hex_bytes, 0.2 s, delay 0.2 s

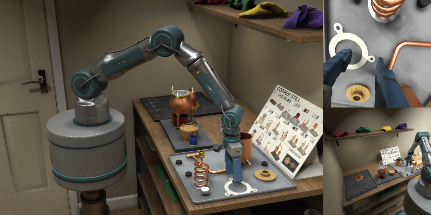R 263 793 1322, 1 100 3, -21 -3 98, 62. Base. Camera 825, -1 36 93, 100 2 0

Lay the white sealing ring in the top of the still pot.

7FA80181B81381380F4E8800800800
